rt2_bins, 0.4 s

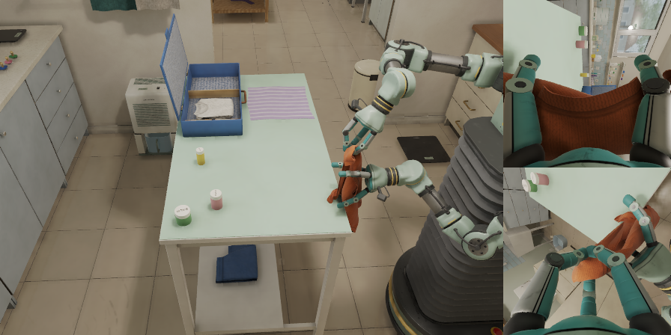R 613 -11 1072, 53 20 -82, -84 22 -49, 0, tips 0 -5 145, 6 2 147, -6 9 148. L 624 1 946, 99 -2 -11, 10 50 86, 142, tips 0 82 147, 71 -40 147, -71 -41 146. Base. Camera 944 952 1855, -2 -75 -66, -100 4 -1

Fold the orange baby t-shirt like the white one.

0 128 128 128 128 128 128 171 128 128 128 128 128 128 128 128 128 137 126 128 129 129 130 0 128 128 128 128 128 128 128 128 128 128 128 128
